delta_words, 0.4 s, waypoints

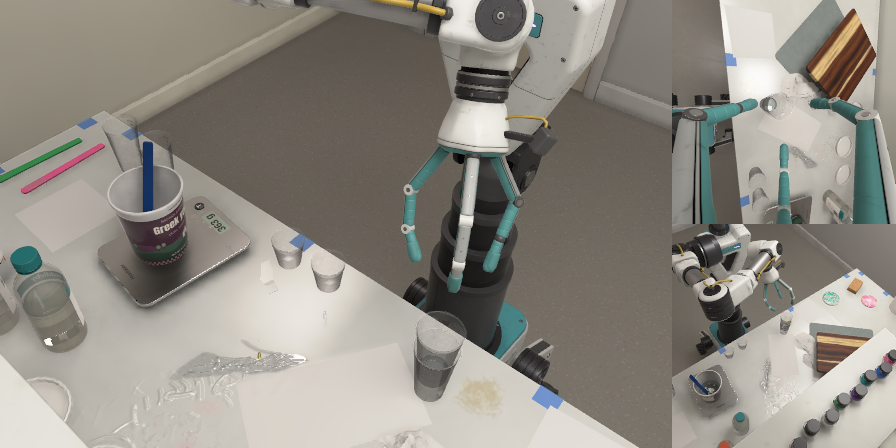R 143 580 510, -9 89 -45, -93 -24 -28, 91, tips 0 -52 200, 45 26 200, -45 26 200. Camera 810, 0 71 71, 100 0 0

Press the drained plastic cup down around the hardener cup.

R right 1 up 12 away 7 tipaway 0 open 1t500500500i500500500m499500500
